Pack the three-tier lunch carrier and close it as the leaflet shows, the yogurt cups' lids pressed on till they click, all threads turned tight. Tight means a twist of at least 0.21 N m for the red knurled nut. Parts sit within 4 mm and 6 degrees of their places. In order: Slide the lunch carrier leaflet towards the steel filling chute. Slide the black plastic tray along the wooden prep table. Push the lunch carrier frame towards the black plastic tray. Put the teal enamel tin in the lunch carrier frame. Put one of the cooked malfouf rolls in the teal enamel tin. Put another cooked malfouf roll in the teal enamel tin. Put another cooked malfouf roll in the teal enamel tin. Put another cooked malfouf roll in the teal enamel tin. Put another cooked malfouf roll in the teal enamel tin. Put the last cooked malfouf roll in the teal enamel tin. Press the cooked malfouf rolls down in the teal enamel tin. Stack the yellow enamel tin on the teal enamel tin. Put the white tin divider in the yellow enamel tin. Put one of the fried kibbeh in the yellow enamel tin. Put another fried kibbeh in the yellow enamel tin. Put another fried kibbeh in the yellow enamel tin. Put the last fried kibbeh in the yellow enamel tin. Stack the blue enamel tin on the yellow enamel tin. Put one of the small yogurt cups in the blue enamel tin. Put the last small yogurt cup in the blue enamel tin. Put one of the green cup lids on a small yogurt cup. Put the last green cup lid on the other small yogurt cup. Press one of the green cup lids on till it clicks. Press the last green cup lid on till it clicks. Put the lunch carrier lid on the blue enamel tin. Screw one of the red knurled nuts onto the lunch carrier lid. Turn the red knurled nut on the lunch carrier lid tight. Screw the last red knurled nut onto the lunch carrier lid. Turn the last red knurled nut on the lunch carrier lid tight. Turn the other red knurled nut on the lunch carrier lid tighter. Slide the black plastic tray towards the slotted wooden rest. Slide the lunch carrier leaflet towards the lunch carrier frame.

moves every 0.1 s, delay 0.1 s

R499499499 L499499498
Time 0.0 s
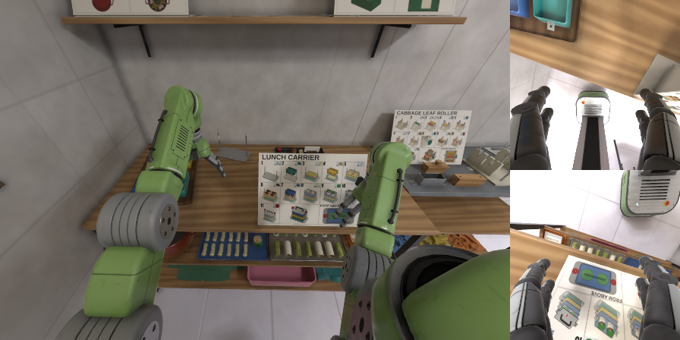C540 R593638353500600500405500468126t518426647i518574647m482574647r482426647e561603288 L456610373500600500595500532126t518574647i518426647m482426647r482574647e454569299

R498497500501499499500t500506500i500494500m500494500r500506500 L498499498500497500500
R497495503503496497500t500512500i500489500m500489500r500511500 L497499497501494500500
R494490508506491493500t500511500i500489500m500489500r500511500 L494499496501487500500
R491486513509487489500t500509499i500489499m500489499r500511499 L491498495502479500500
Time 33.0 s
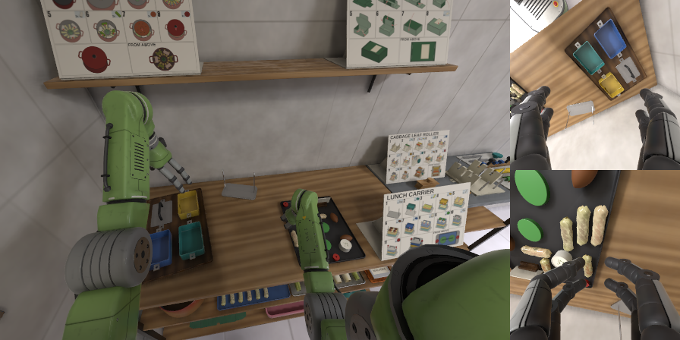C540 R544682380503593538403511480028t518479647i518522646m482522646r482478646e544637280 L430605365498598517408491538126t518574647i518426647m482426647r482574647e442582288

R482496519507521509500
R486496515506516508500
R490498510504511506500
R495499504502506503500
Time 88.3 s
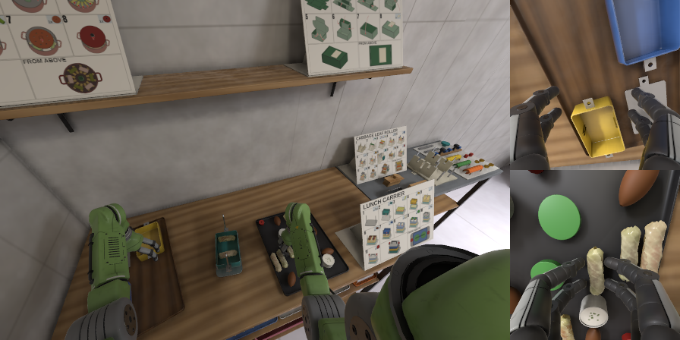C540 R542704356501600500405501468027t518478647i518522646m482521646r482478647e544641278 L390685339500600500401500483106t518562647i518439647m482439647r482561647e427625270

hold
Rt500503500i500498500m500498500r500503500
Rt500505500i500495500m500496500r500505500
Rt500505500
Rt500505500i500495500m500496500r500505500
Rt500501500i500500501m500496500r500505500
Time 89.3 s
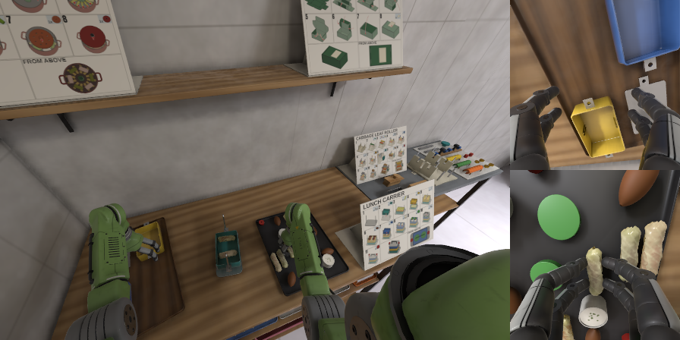C540 R542704356501600500405501468017t518484646i518517646m482517646r482484646e544641278 L390685339500600500401500483106t518562647i518439647m482439647r482561647e426625270

R500493499i500494498
R500486499
R500475499
R498466499500499500500
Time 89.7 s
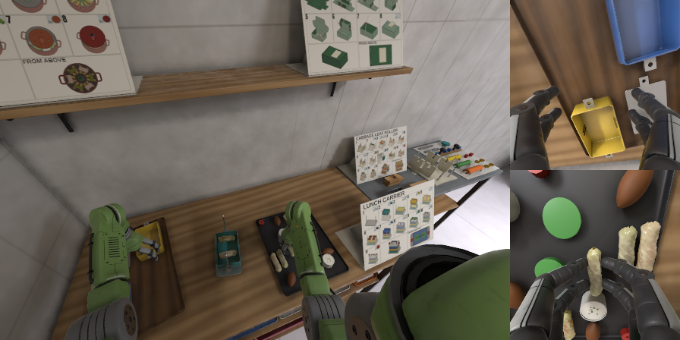C540 R542698356501600501405501468015t518485646i518516646m482516646r482485646e544640278 L390685339500600500401500483106t518562647i518439647m482439647r482561647e426625270

R490470499500494500500
R480479500499488500500
R469488501499482500500
R459494502500476500500
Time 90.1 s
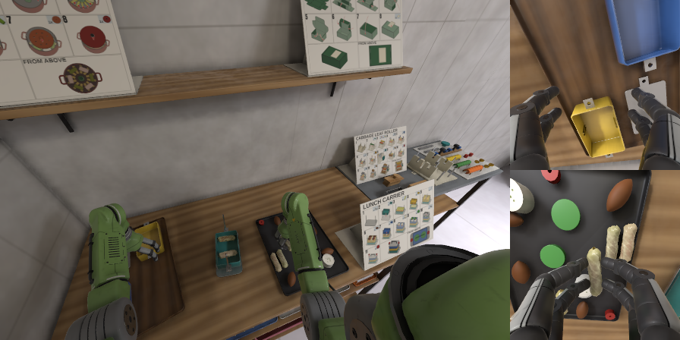C540 R536689356501600500410501456015t518485646i518516646m482516646r482485646e543637279 L390685339500600500401500483106t518562647i518439647m482439647r482561647e426625271

R452497502500472500500
R449496501500470501500
R447495501500469501500
R447496501500469501500
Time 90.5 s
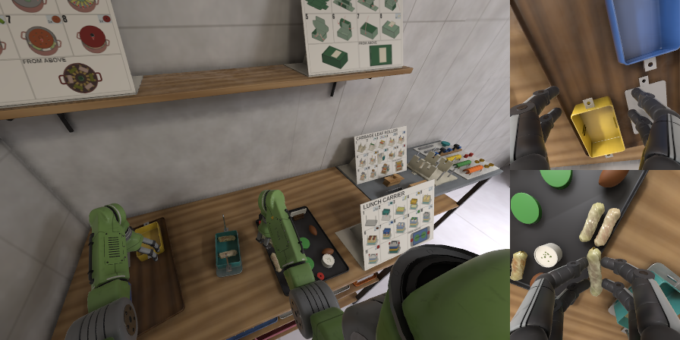C540 R515688357501600500436501423015t518485646i518516646m482516646r482485646e538635283 L390685339500600500401500483106t518562647i518439647m482439647r482561647e427625270

R448496501500470501500
R448496501500470501500
R449496501500470501500
R450496502500471501500
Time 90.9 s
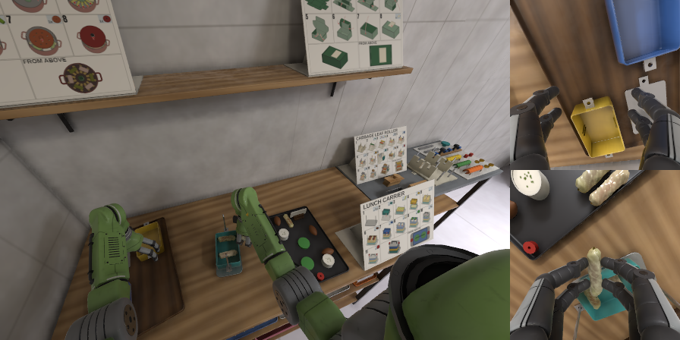C540 R492686358501600500477500403015t518485646i518516646m482516646r482485646e529631289 L390685339500600500401500483106t518562647i518439647m482439647r482561647e427625270

R458496501500475501500
R466496501501480501500
R477497500501486501500
R488498500500491501500
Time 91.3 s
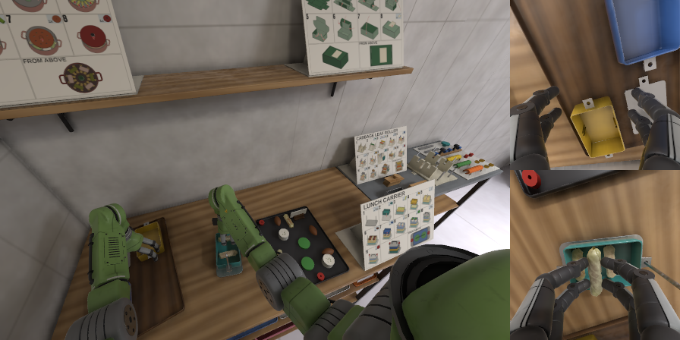C540 R474685359501600500514500401015t518485646i518516646m482516646r482485646e518626295 L390685339500600500401500483106t518562647i518439647m482439647r482561647e427625270

R496499499
hold
hold
R501499500
